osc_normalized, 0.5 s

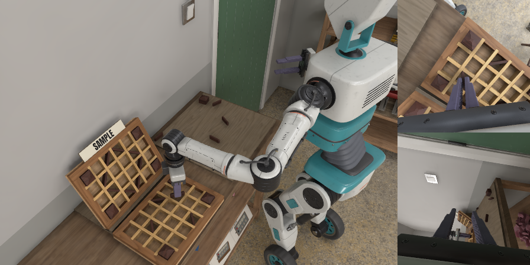R 420 -86 195, 42 91 0, 0 0 -100, 45. L 226 648 55, 0 0 -100, -89 45 0, 8. Base. Camera -425 1073 1070, 57 -46 -68, -63 -78 0

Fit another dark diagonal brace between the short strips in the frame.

[0.000, 0.000, 0.000, 0.000, 0.000, 0.000, 0.30, 0.002, -0.001, -0.067, 0.000, 0.000, 0.000, 1.00, 0.000, 0.000, 0.000]
